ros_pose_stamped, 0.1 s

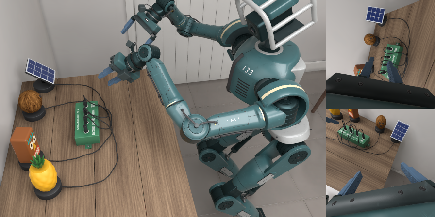R 508 -276 1047, 71 18 -68, 53 -78 34, 110. L 629 -30 1045, 76 -22 -61, -62 -2 -78, 38. Base. Camera 573 1009 1847, -11 -72 -68, -99 15 -1
right_pose: {position: {x: 0.5084, y: -0.2760, z: 1.0465}, orientation: {x: 0.856, y: 0.331, z: 0.395, w: 0.046}}
right_gripper: {position: 0.1098}
left_pose: {position: {x: 0.6291, y: -0.0300, z: 1.0451}, orientation: {x: -0.606, y: 0.661, z: -0.379, w: 0.231}}
left_gripper: {position: 0.0380}
base: {forward: 0.0000, left: 0.0000, turn_left: 0.000}

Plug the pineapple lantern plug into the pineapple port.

right_pose: {position: {x: 0.5083, y: -0.2758, z: 1.0465}, orientation: {x: 0.856, y: 0.331, z: 0.394, w: 0.046}}
left_pose: {position: {x: 0.6111, y: 0.0161, z: 1.0460}, orientation: {x: -0.654, y: 0.619, z: -0.384, w: 0.203}}
left_gripper: {position: 0.0457}
base: {forward: 0.0000, left: -0.0001, turn_left: 0.000}
